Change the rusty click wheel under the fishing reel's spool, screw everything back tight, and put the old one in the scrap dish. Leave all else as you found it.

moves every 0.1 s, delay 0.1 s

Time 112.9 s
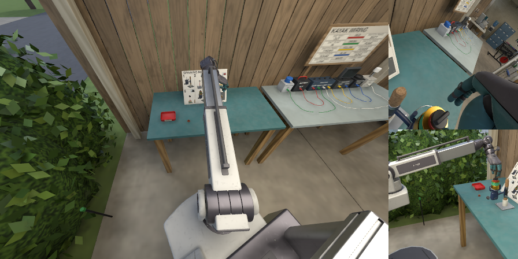C551 R544636454500600500599500515045t512518622i524577623m507580623r492530574l482532566e517590421

Rm500498500r500501503l500501502
R497500500500498500500t501503500i500496500m500497500r500501503l500501504
R491500499500494500500t501505500i500495500m500494500
R481500497500488500500i500495500
R472500495500482500500t500503500i500496500m500495500
R466500494500477500500t500503500i500496500m500495500
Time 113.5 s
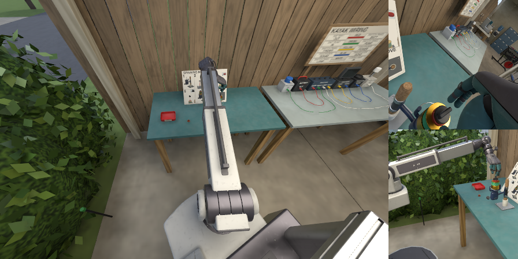C551 R540636453500600500597500524038t515521622i524574623m506574623r492531578l482532570e514590418

R463500493500476500500t500503500
R462501493500475500500t500504500i500497500m500497500
R463503493500475500500t500504499i500499500
R464508494500475501500t501513496i499494499m500493498r500499497l501500498
R466513494500475501500t500501500i500499500m500499500r499500500l500500501
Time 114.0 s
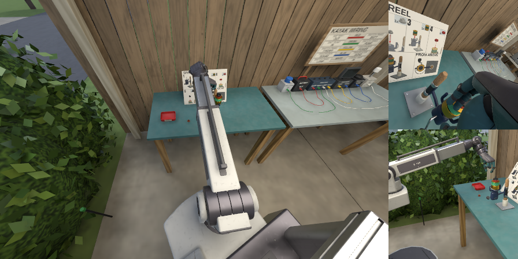C551 R521637450501600500577500564028t515525622i524569623m506569623r492531578l482532570e504591405

R468519495501475500500t501505499i500498500m500497499r500500499l501500500
R470524495501475500500t500495502i501503501m500503501r500501501l500500502
R473530496500477501500m500503501
R476534496500478501500
R479537497500479501500
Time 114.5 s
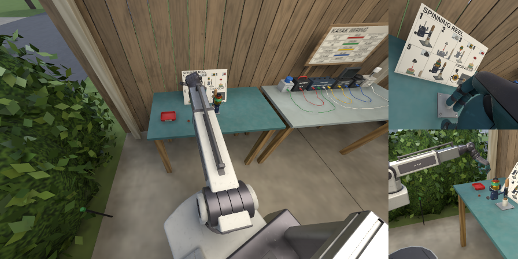C551 R504648447501600500540499592024t515529621i524568623m506567623r492532578l482532570e499601395

R480539497500480501500
R480539497500480501500
R480539497500480501500
R482540497500481501500
R484543498500483500500
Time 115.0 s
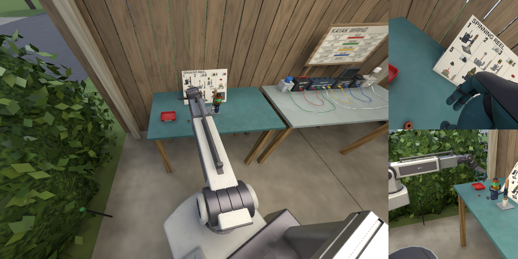C551 R492669445501600500502500600027t515527622i524569623m506569623r492532578l482532571e499618392

R487543499500487500500
R492540499499492501500
R496532500499495501500
R499522500
R500513500
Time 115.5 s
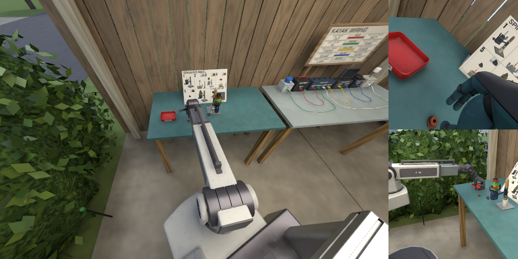C551 R486690444500600500480500598027t515527622i524569623m506569623r492532578l482532571e499636393

hold
R500502501
hold
hold
hold
